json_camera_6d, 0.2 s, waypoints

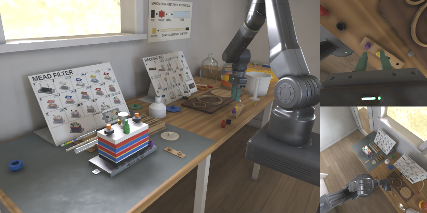R 400 -45 1327, -3 94 35, -19 -35 92, 32. Base. Camera 522, 3 -93 -36
{"arm": {"position": [0.400, -0.045, 1.327], "rotation": [-0.981, 0.038, -0.188, -0.189, -0.352, 0.917], "gripper": 0.032}, "base": [0.000, 0.000, 0.000]}

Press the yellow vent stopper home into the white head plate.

{"arm": {"position": [0.423, -0.037, 1.355], "rotation": [-0.983, 0.040, -0.177, -0.180, -0.357, 0.917], "gripper": 0.032}, "base": [0.000, 0.000, 0.000]}
